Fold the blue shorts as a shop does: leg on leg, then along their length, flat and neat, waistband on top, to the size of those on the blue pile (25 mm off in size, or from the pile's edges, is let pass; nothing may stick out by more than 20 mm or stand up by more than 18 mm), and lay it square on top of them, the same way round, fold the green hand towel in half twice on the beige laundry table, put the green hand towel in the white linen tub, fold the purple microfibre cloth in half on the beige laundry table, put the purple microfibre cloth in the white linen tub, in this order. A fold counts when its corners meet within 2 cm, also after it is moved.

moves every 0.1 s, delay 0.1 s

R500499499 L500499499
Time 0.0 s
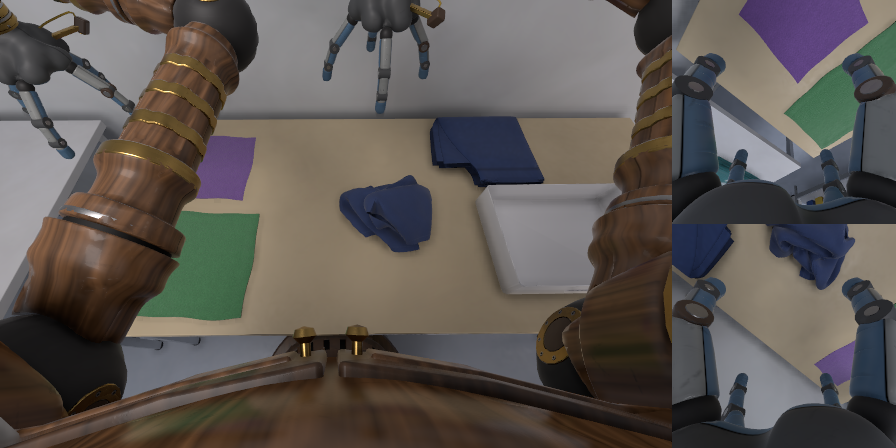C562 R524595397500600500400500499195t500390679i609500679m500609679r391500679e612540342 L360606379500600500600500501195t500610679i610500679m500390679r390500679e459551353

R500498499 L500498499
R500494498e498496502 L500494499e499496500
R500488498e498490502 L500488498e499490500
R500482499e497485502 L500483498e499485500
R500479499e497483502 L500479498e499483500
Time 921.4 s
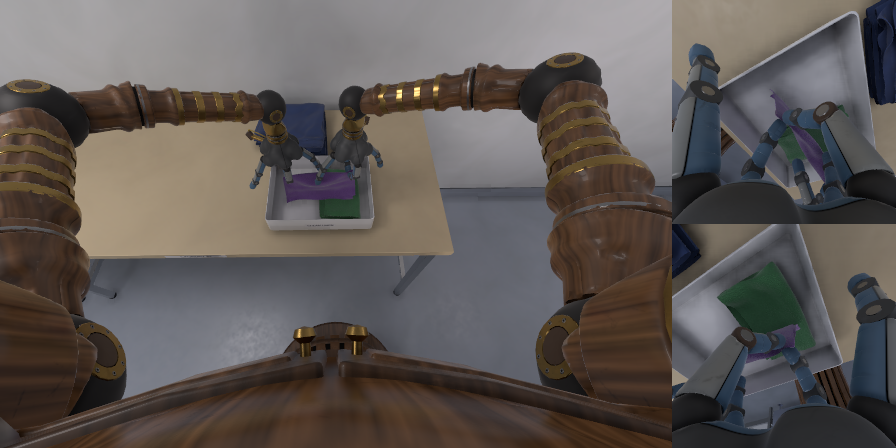C562 R514688401500600500531500405000t500489675i616500677m500509674r385500677e596574350 L460688397500600500469500595000t500511674i623500675m500492673r385500677e382575339

R500502507 L500503507
R500502506 L500502507
R501502506 L500501506
R500502504 L500501504
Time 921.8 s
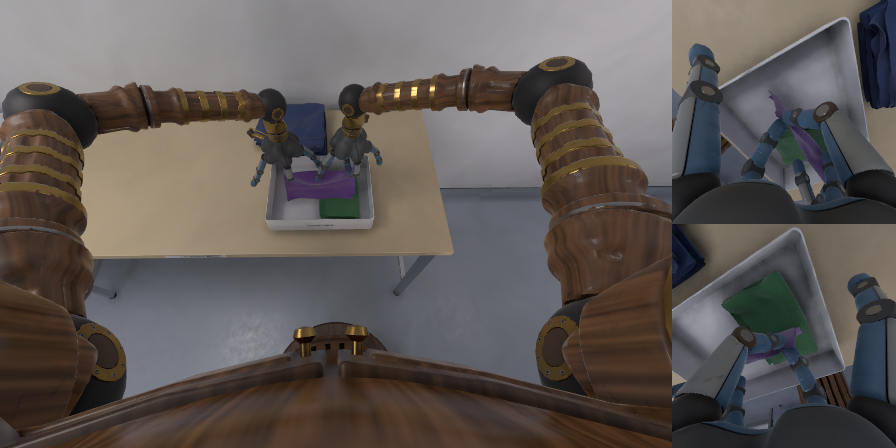C562 R514689404500600500531500405000t500489675i616500677m500509674r385500677e594575351 L460689401500600500469500595000t500511674i623500675m500492673r385500677e384577340

R500501503 L501501503
R500500502 L501500501
hold
L500499499
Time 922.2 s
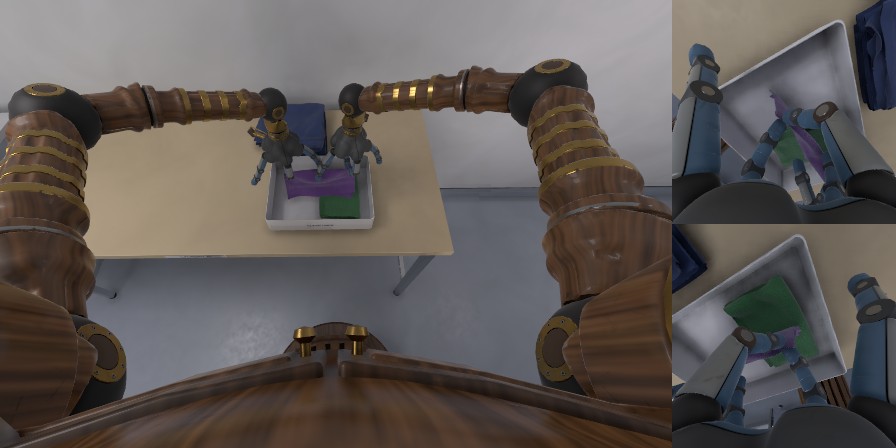C562 R514690406500600500531500405000t500489675i616500677m500509674r385500677e593577351 L460690402500600500469500595000t500511674i623500675m500492673r385500677e385578341

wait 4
R500499498
hold
R500499499
hold
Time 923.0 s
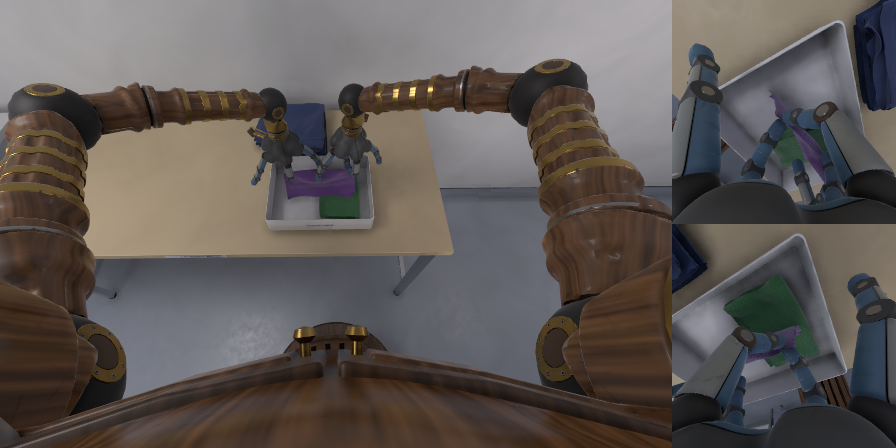C562 R514690406500600501531500405000t500489675i616500677m500509674r385500677e593577351 L460690402500600500469500595000t500511674i623500675m500492673r385500677e385578341

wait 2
R500500498 L501500499
R500501498 L501501499
R501503497501500500500 L500502500501500501500
R501503497502500501500 L500503500502500501500
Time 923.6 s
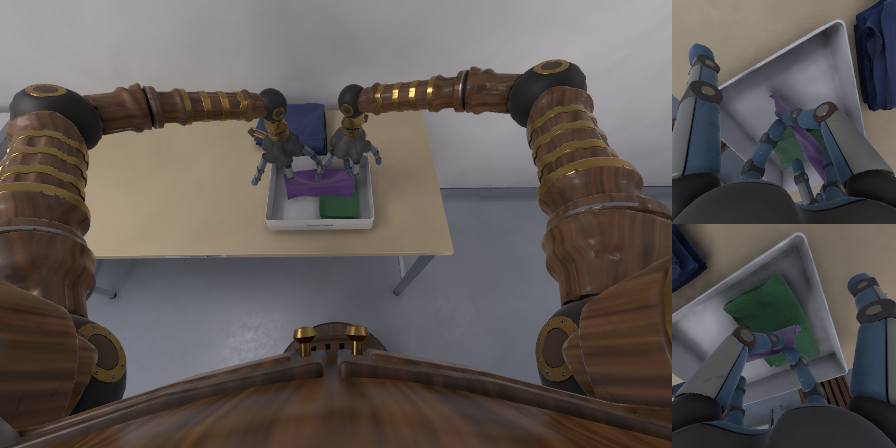C562 R514690406500600501531501405000t500489675i616500677m500509674r385500677e592577351 L460691402500600500469500595000t500511674i623500675m500492673r385500677e386578341

R501504497 L501503500
R501504497502500501500 L500503500502500500500
R500504497 L500504500502500501500
R500504497502500500500 L500504499502500501500
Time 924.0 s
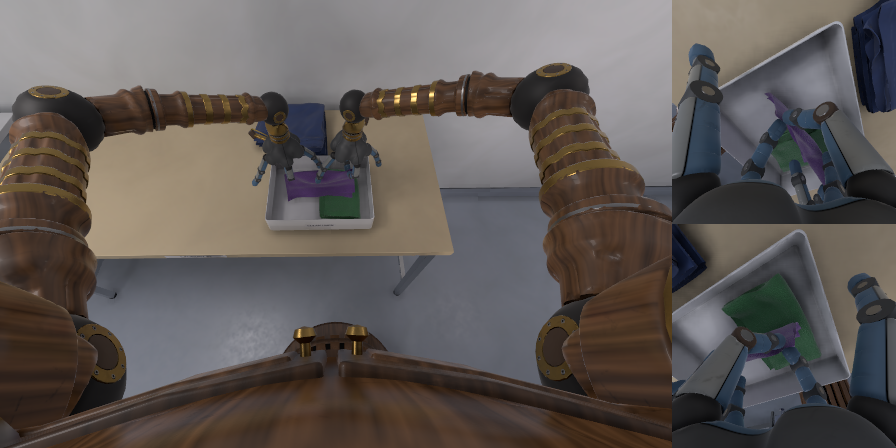C562 R514693405499600504531504405000t500489675i616500677m500509674r385500677e594578350 L460692403499600503469497595000t500511674i623500675m500492673r385500677e386579341

R500503497e496501501 L501502499
R501502497 L500501500501500500500
hold
hold
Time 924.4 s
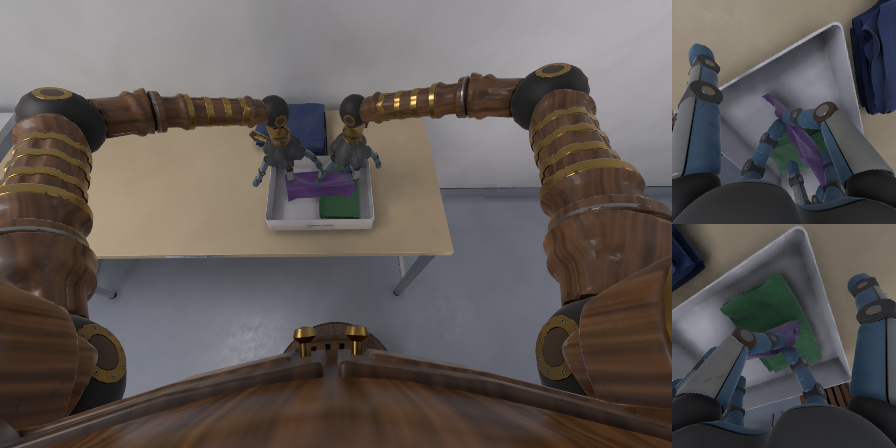C562 R514694404499600505531505405000t500489675i616500677m500509674r385500677e594578350 L460694403499600505469495595000t500511674i623500675m500492673r385500677e386580341

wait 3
L499499498
hold
L500499499
hold
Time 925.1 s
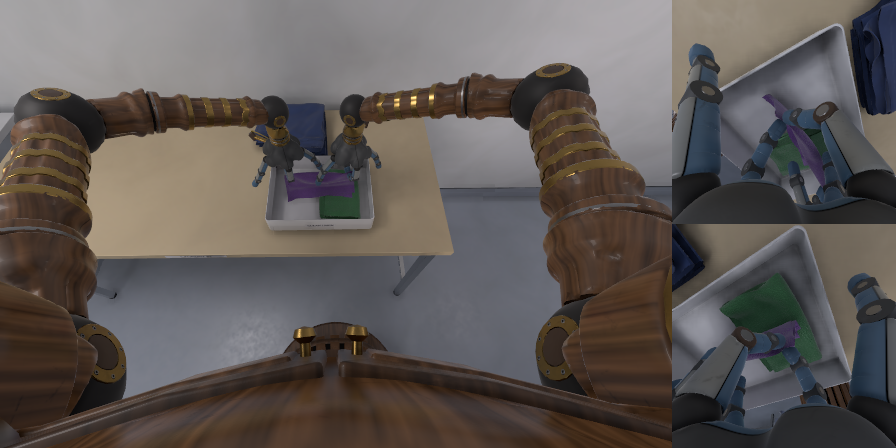C562 R514694404499600505531505405000t500489675i616500677m500509674r385500677e594578350 L459694403499600505469495595000t500511674i623500675m500492673r385500677e386580340

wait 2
R500497499
R500495499499500500500
R500494499
R500494499498500500500
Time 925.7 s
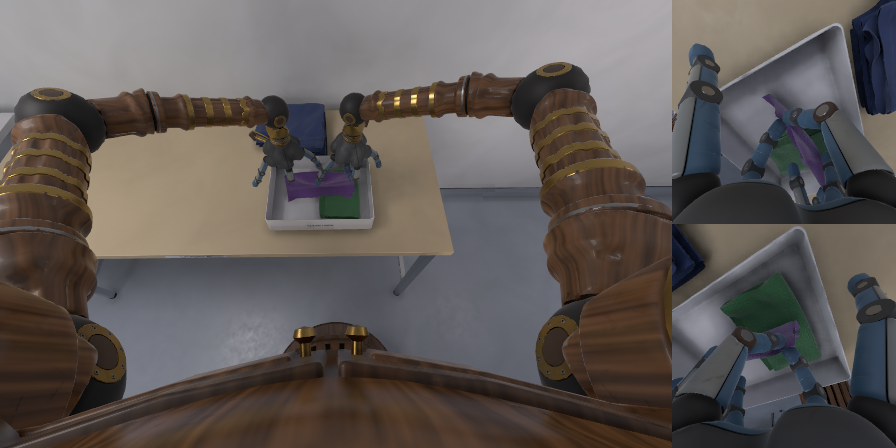C562 R514693404499600504531504405000t500489675i616500677m500509674r385500677e594578350 L459694403499600505469495595000t500511674i623500675m500492673r385500677e386580341

R500494498497500499500
R500493498
R499493497498500499500
R500493496497500499500
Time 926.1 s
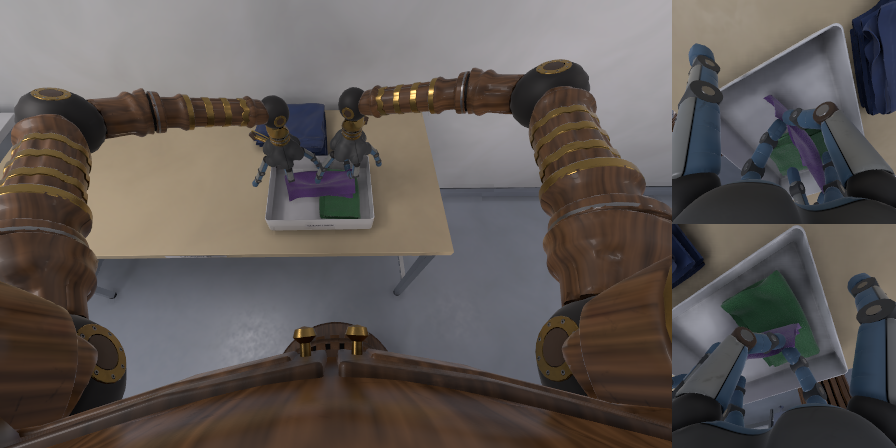C562 R514690404500600501531501405000t500489675i616500677m500509674r385500677e593577351 L459694403499600505469495595000t500511674i623500675m500492673r385500677e386580340

R500494494497500499500
R500495493
R500497493498500499500
R500498493
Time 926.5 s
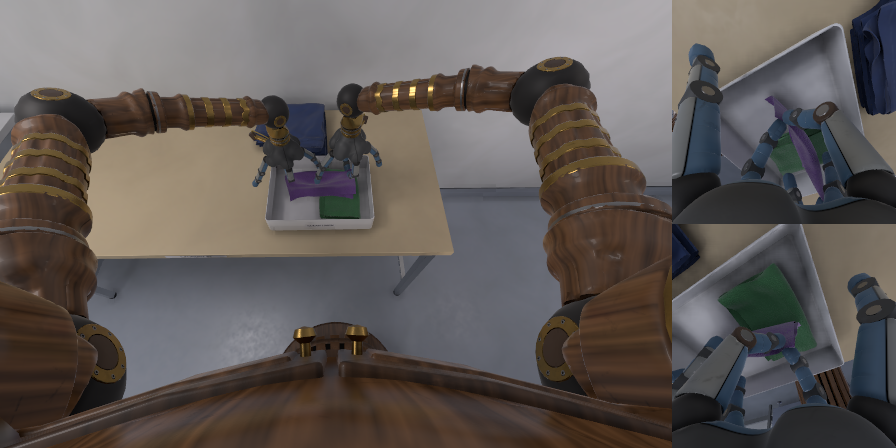C562 R513688402501600497530497405000t500489675i616500677m500509674r385500677e593576351 L459694403499600505469495595000t500511674i623500675m500492673r385500677e386580340

R499499493498500500500
R500499493
R500499493499500499500
R500499493499500499500e494499502
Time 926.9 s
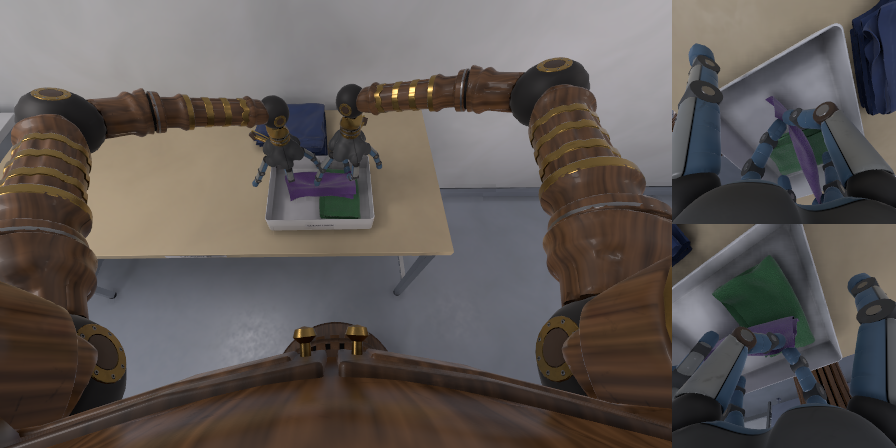C562 R513688399502600495530494405000t500489675i616500677m500509674r385500677e593576351 L459694403499600505469495595000t500511674i623500675m500492673r385500677e386580340

R500499494
R500499495
hold
R501500498
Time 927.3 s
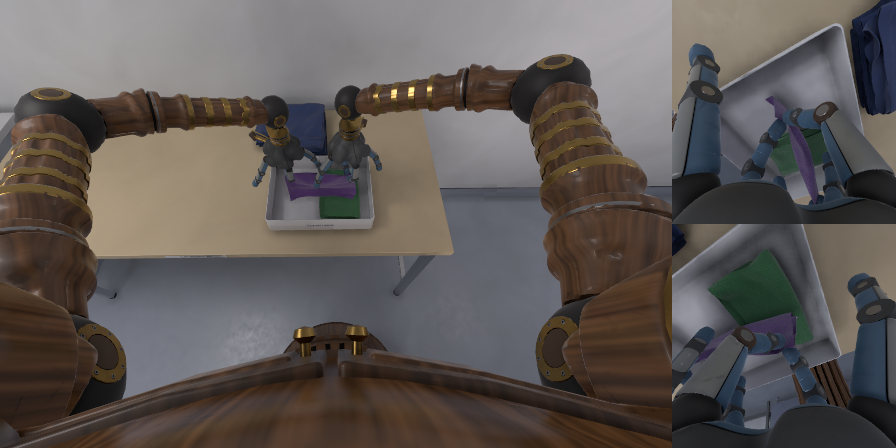C562 R513688397502600494530493405000t500489675i616500677m500509674r385500677e593575351 L459694403499600505469495595000t500511674i623500675m500492673r385500677e386580341

hold
hold
hold
R500500498499500500500
R500501497498500500500
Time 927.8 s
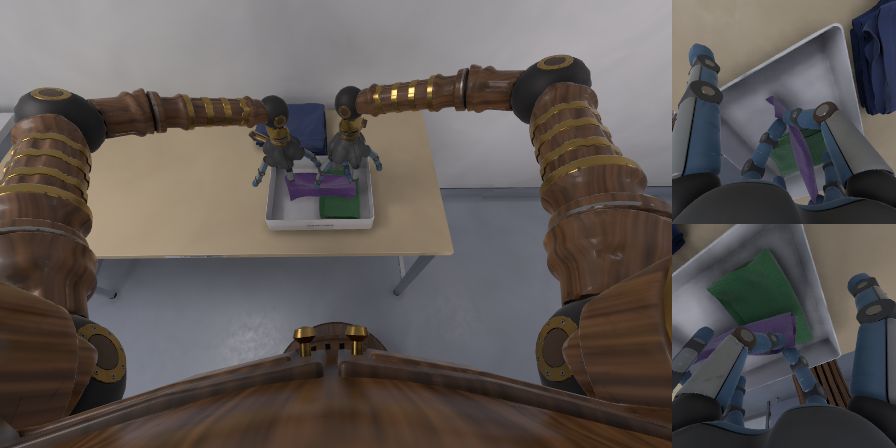C562 R513688397502600494530493405000t500489675i616500677m500509674r385500677e593575351 L459694403499600505469495595000t500511674i623500675m500492673r385500677e386580341

R500501496498500499500
R500502495498500499500
R500502494498500499500
R500502493
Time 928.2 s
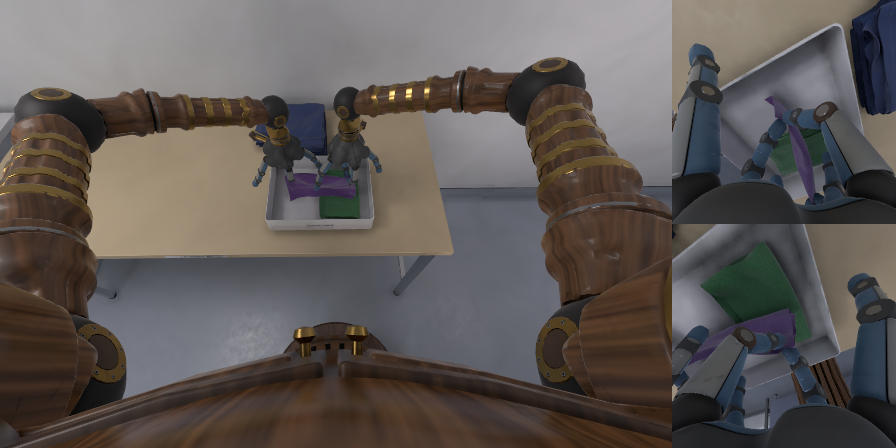C562 R513690395503599490530490405000t500489675i616500677m500509674r385500677e592576351 L459694403499600505469495595000t500511674i623500675m500492673r385500677e386580340

R500502494499500500500
R501503495
R501503497
R500504497
